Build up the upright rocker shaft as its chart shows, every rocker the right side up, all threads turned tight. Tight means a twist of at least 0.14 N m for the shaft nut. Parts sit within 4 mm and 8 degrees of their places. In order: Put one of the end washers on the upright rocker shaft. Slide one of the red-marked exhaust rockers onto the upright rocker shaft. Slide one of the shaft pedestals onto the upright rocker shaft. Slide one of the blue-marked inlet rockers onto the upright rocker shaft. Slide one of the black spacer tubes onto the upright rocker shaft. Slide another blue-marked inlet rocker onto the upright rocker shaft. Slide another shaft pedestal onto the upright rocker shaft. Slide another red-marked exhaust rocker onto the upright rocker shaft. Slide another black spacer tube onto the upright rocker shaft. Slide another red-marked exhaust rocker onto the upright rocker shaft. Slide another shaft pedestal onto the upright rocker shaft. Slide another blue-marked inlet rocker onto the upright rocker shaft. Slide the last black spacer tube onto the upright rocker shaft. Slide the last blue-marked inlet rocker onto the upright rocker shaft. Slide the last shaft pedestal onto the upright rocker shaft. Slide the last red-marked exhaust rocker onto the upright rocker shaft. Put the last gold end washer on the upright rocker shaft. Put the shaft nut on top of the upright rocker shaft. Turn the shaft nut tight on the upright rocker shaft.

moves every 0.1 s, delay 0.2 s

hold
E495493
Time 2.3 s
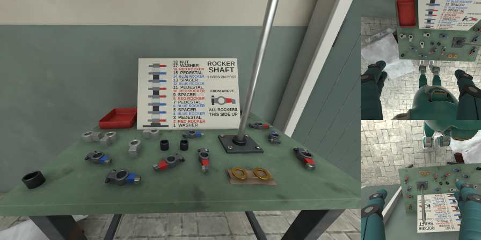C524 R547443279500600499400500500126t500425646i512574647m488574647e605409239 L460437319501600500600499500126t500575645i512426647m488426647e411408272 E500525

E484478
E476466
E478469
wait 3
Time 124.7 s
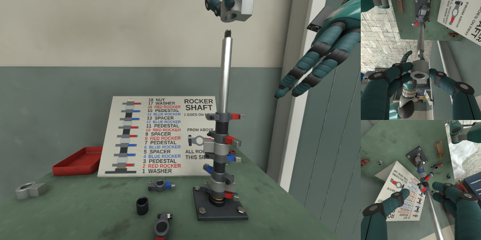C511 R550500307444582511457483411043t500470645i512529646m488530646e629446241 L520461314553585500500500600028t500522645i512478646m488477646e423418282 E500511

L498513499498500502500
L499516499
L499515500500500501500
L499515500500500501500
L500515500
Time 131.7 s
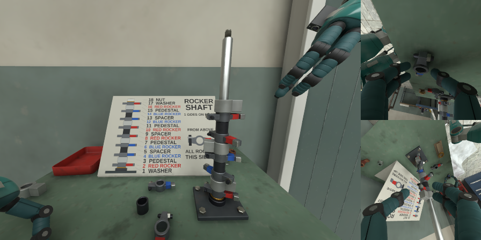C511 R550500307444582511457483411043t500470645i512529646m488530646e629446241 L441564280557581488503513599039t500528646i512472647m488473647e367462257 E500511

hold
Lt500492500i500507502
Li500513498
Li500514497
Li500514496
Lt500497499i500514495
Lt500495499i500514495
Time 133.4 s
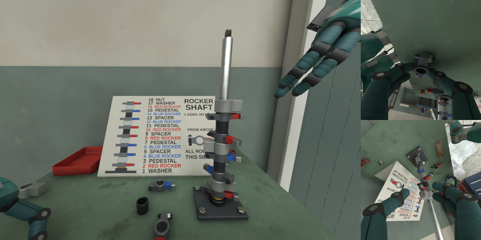C511 R550500307444582511457483411043t500470645i512529646m488530646e629446241 L441561280557581488503513599027t500521645i512482646m488472647e366460254 E500511

L516459511500501500500e502486497
L523458516
L527457518
L527458518
L526457518500501500500
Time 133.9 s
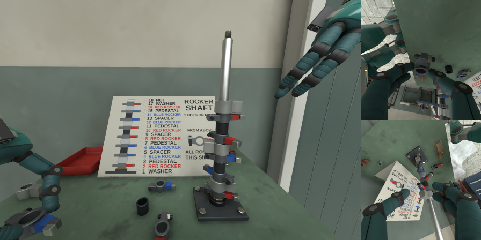C511 R550501306444582511457483411043t500470645i512529646m488530646e629446241 L449540286557581487504512599027t500521645i512481646m488472647e367454254 E500511

L526457518
L527458518e515483518
L527458518e518482519
L526458518500501500500e519483519
L526458518e520482518
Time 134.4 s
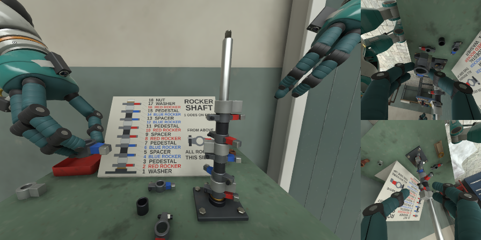C511 R550500306444582511457483411043t500470645i512529646m488530646e629446241 L464516296557581487505513599026t500520645i512481646m488472647e375446263 E500511

L527458518
L527457517500501499500
L527457517
L526458518
L527458518500501500500
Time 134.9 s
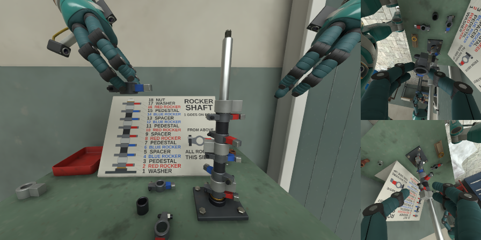C511 R550500307444582511457483411043t500470645i512529646m488530646e629446241 L479492306557581485507513599026t500520645i512481646m488472647e387436273 E500511

L527458518
L529459517e533482513
L532462514
L539468509
L544475503
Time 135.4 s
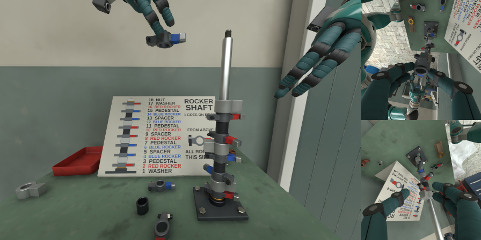C511 R550500307444582511457483411043t500470645i512529646m488530646e629446241 L494469315557581485508513599026t500520645i512481646m488472647e404427281 E500511

L544485497
L541493494
L532498493
L523500494e517495501
L511500497e509496500
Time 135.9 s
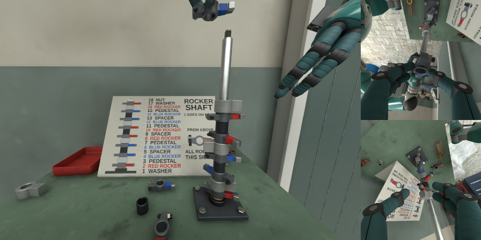C511 R550500307444582511457483411043t500470645i512529646m488530646e629446241 L517459315556581485508513599026t500520645i512481646m488472647e423423286 E500511

L503500499e503499500
hold
L499500500500501500500
hold
L500500500
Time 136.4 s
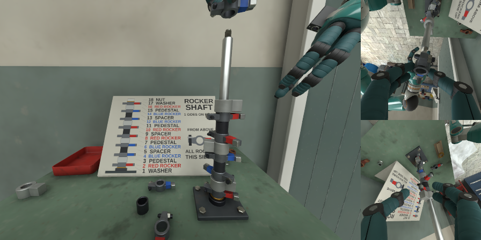C511 R550500307444582511457483411043t500470645i512529646m488530646e629446241 L521459314557581485508513599026t500520645i512481646m488472647e425422286 E500511

hold
hold
L500506500499500501500
L501511499498500502500
L501514499498500503500
L500514500
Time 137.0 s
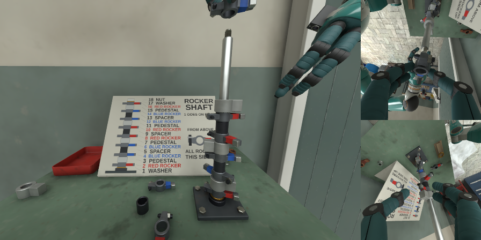C511 R550500307444582511457483411043t500470645i512529646m488530646e629446241 L521461314556581484509514599026t500520645i512481646m488472647e426422286 E500511

L500514500499500501500
L500514501
L500514500
L499514500
L499514500
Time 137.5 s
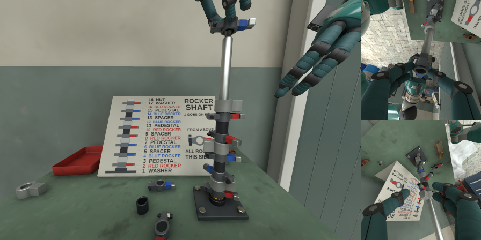C511 R550500307444582511457483411043t500470645i512529646m488530646e629446241 L522469314554583482509516598026t500520645i512481646m488472647e426425288 E500511

L500515500
L500518500
L500522500e499504503
L500529500
L500535499
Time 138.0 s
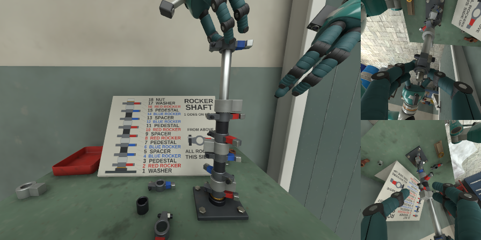C511 R550500307444582511457483411043t500470645i512529646m488530646e629446241 L522479314553583482508516598026t500520645i512481646m488472647e425428290 E500511

L500536500
L500531500
L500523499
L500515500
L500507500
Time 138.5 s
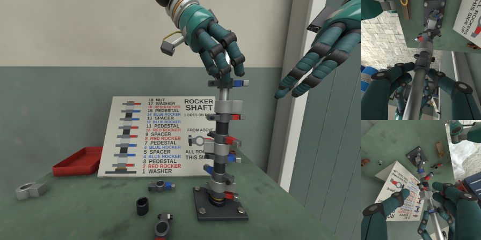C511 R550501306444582511457483411043t500470645i512529646m488530646e629446241 L522497314553583482508516598026t500520645i512481646m488472647e425435294 E500511

hold
hold
hold
Lt500500501i500509497
Lt500499500i500501500
Lt500501500i500498500m500498500
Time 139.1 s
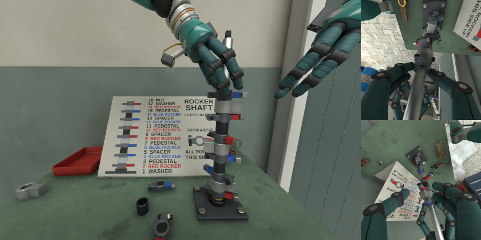C511 R550500306444582511457483411043t500470645i512529646m488530646e629446241 L522500314553583482508516598027t500521645i512481646m488472647e425436294 E500511

L500500500t500501499i500497500m500497500
Lt500503499i500496500m500495500
Lt500507500i500492500m500495500
Lt500507500m500498500
Li500495500m500502500
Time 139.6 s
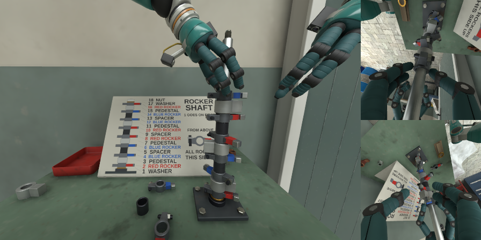C511 R550500306444582511457483411043t500470645i512529646m488530646e629446241 L522499314553583482508516598037t500526645i512476646m488468647e425436294 E500511

Lm500503500
hold
hold
hold
L495496502
L487489504
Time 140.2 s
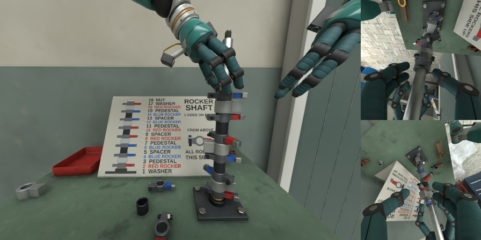C511 R550500306444582511457483411043t500470645i512529646m488530646e629446241 L522499314553583482508516598043t500530645i512471646m488470647e425436294 E500511

L477485508
L466485512
L459495511501501500500
L458513506502502500500e469507491
L464530501502503500500e473511493
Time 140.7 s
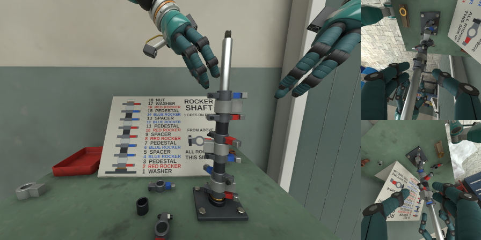C511 R550500306444582511457483411043t500470645i512529646m488530646e629446241 L507494318553583483509515598043t500530645i512471646m488470647e413436291 E500511

L472541496503504500500
L476546493504504500500
L477547493504504500500
L478547493503504500500
L478547492503504500500
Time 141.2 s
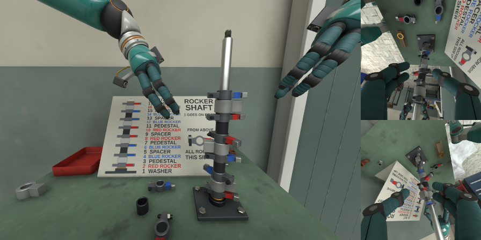C511 R550500306444582511457483411043t500470645i512529646m488530646e629446241 L491516316553584484516509598043t500530645i512471646m488470647e400444288 E500511

L478546492504504500500
L478547492504504500500e490519499
L480545493503504500500e490519499
L481540494503503500500e493518499
L484533495502503500500
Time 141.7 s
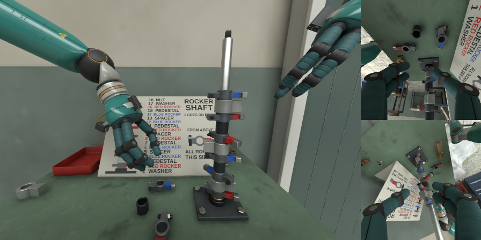C511 R550500307444582511457483411043t500470645i512529646m488530646e629446241 L479542312551584485523503597043t500530645i512471646m488470647e393456288 E500511

L488525496502502500500
L493516497501501500500
L497507498
hold
hold
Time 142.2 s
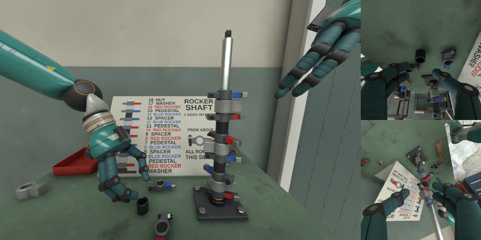C511 R550500307444582511457483411043t500470645i512529646m488530646e629446241 L473553310551585486527500596043t500530645i512471646m488470647e391462287 E500511

L503508500t500498500i500502500m500503500
L505517499t500497500i500503500
L505519498t500498500i500502500
L504516499t500496499i500503499m500503499
L502514500t500500501i500500501m500501500
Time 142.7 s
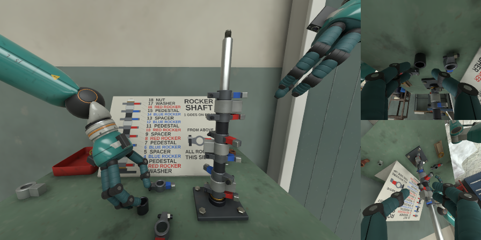C511 R550500307444582511457483411043t500470645i512529646m488530646e629446241 L475559309551585485527500596038t500528645i512473646m488472647e393465289 E500511

L501511500t500501500i500499500
L500506500
hold
hold
hold
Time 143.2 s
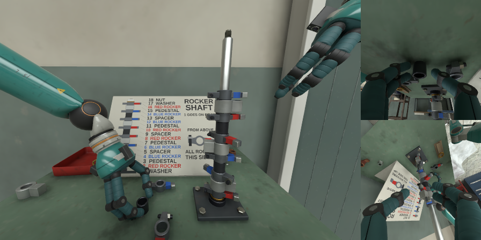C511 R550500307444582511457483411043t500470645i512529646m488530646e629446241 L475564309551585486527500596038t500528645i512473646m488473647e394468291 E500511

Lt500496500i500504500m500505500
hold
Lt500496500i500504500m500505500
Lt500496500i500504500m500505500
Lt500496500i500504500m500505500
Lt500496500i500504500m500505500
Lt500496500i500504500m500505500
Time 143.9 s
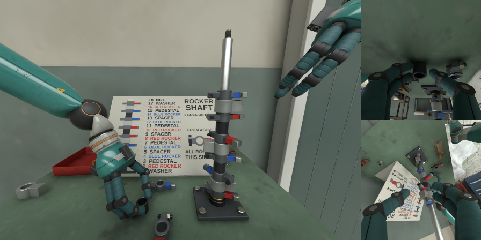C511 R550500307444582511457483411043t500470645i512529646m488530646e629446241 L475564309551585486527500596027t500523645i512478646m488480647e394468291 E500511

Lt500499500i500504500m500501500
Lt500501500i500501500
Lt500495498i500502499m500505498
Lt500490497i500506498m500508497
Lt500488496i500507498m500509497
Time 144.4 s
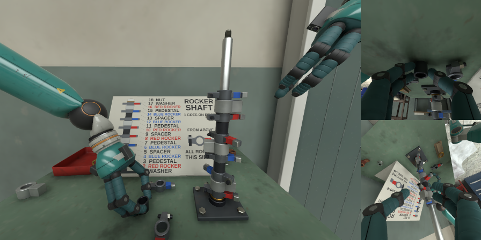C511 R550500307444582511457483411043t500470645i512529646m488530646e629446241 L475564309551585486527500596023t500522645i512481647m488482647e394468291 E500511

hold
Li500508497m500509497
L500495500
L500487500
L501476500t500489496m500509497
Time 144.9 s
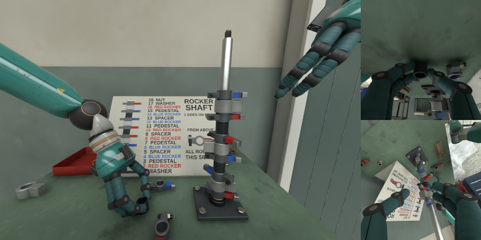C511 R550500307444582511457483411043t500470645i512529646m488530646e629446241 L475564309551585486527500596019t500519645i512482646m488484646e394468290 E500511

L502466500
L506458501500499500500i500509497m500509497
Re500500500 L510453501500497500500e500470493
L512451501500496500500
L513450501500496500500
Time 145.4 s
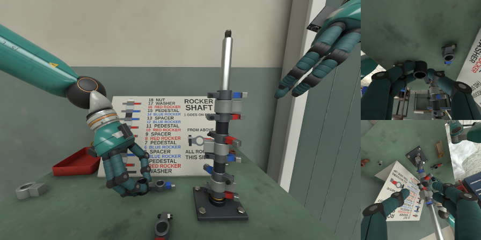C511 R550500307444582511457483411043t500470645i512529646m488530646e629446241 L477546310551585487525500597018t500519645i512482646m488485646e392456287 E500511

L514450501500496500500
L514450502500496500500
L514450502500497500500
L514450501500497500500e507474492
L514450501500496500500e508475492
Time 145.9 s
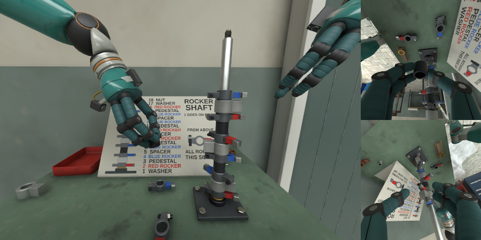C511 R550500307444582511457483411043t500470645i512529646m488530646e629446241 L485518311552585491517500598018t500519645i512482646m488485646e394442282 E500511

L514450502500496500500e508479493
L514451502499496500500e509481494
L514450502500496500500e511480494
L515450501500496500500e512481495
L516451501500496500500e515481496
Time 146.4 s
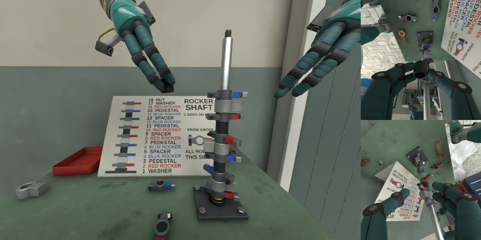C511 R550500307444582511457483411043t500470645i512529646m488530646e629446241 L492490311553585495510500599018t500519645i512482646m488485646e398429278 E500511

L522456502500496500500
L531461503500497500500e527488507
L537471504500497500500e532492512
L539483505e534492511
L535492504500498500500
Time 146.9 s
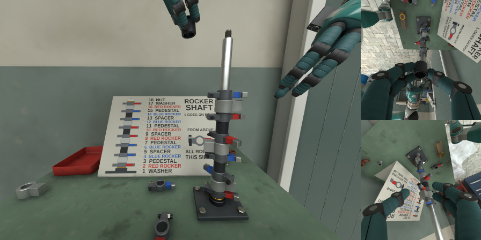C511 R550500307444582511457483411043t500470645i512529646m488530646e629446241 L505466313553585498503500600018t500519645i512482646m488485646e411421280 E500511

L528498503
L518500502
hold
hold
hold
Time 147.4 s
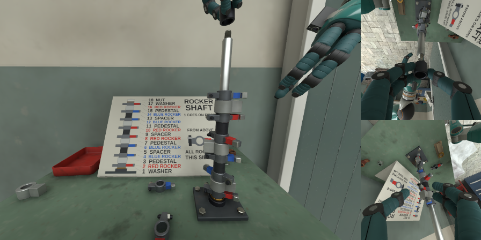C511 R550501306444582511457483411043t500470645i512529646m488530646e629446241 L520463314552585499501500600018t500519645i512482646m488485646e423419283 E500511

L500500500500500499500
hold
hold
L500503500500500503500
L501506499499500506500
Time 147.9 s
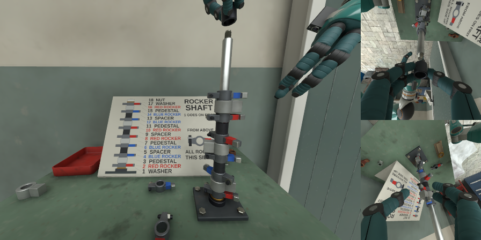C511 R550500306444582511457483411043t500470645i512529646m488530646e629446241 L520463314553585500501500600018t500519645i512482646m488485646e423419283 E500511

L502507499499500507500
L501508499499500506500
L501510500
L500513500500500501500
L500514500
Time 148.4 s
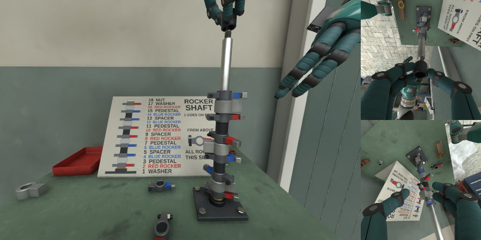C511 R550500306444582511457483411043t500470645i512529646m488530646e629446241 L521467314545589498501502600018t500519645i512482646m488485646e428419284 E500511

L500514500
L500514500
L499514500
L500515500
L500516500
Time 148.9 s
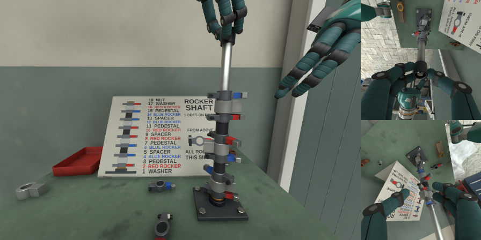C511 R550500306444582511457483411043t500470645i512529646m488530646e629446241 L521475314544590498501502600018t500519645i512482646m488485646e427421285 E500511

L500521500
L500526500
L500528500e501506504
L500527500
L500521499
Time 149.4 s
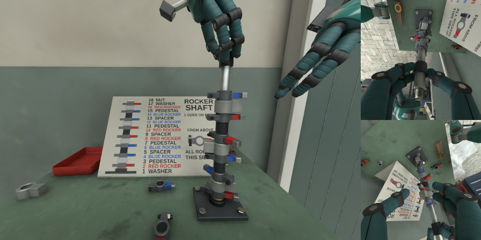C511 R550500306444582511457483411043t500470645i512529646m488530646e629446241 L521486314544590498501502600018t500519645i512482646m488485646e427424288 E500511

L500513500
L499506500
hold
L500500500
hold
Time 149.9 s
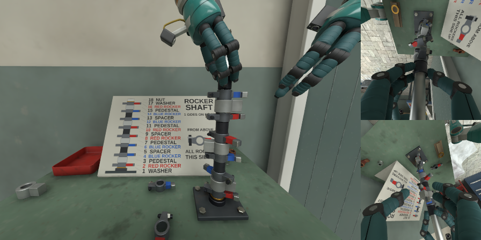C511 R550500307444582511457483411043t500470645i512529646m488530646e629446241 L520494314544590498501502600018t500519645i512482646m488485646e427426289 E500511

Lt500491497i500508497m500506498
Lt500497499i500503499m500502499
Lt500501500i500499500m500499500
Lt500502500i500498500m500498500
Lt500503500i500497500m500497500
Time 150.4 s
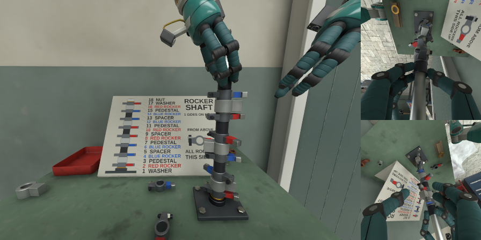C511 R550500307444582511457483411043t500470645i512529646m488530646e629446241 L521494314544590498501502600020t500520645i512481646m488484646e427426289 E500511

Lt500504500i500496500m500496500
Lt500509500i500491500m500489500
Lm500490500
hold
hold
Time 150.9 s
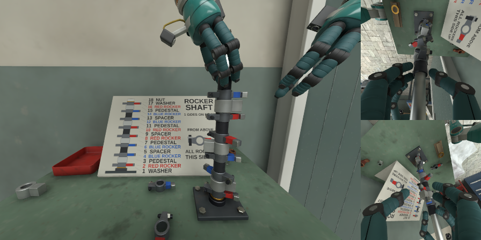C511 R550500307444582511457483411043t500470645i512529646m488530646e629446241 L521494314544590498501502600035t500527645i512474646m488476647e427426289 E500511

hold
Lm500499500
L499499500
L491493500
L482486501
L470484501
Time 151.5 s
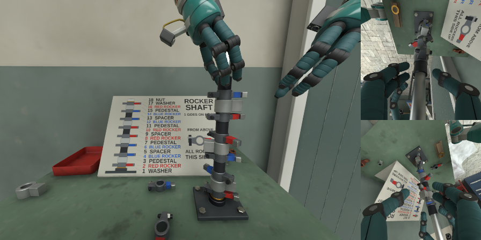C511 R550500307444582511457483411043t500470645i512529646m488530646e629446241 L519493314544590498501502600042t500530645i512471646m488471647e426426289 E500511

L461488500500499500500
L458502495499494499500
L461517488499488498500
L471528484499485497500e469498481
L480535483498484496500e480499486
